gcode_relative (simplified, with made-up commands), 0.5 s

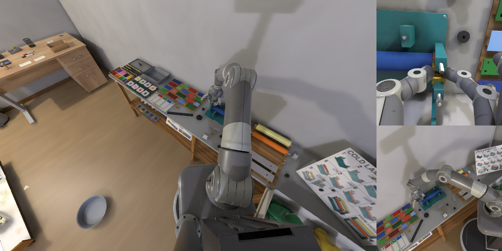R 748 -126 83, 2 4 -100, 69 72 4, 13, tips 0 -20 175, 30 95 176, 0 16 177, -30 94 176. Base. Camera 10 151 897, 54 -4 -84, -8 -100 0

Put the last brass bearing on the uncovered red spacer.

G91 G1 X0.1 Y0.0 Z-0.7 A0.0 B0.0 C0.0 S20.6
M100 (thumb) 0.0 -18.0 6.4
M100 (middle) 0.0 26.4 10.5
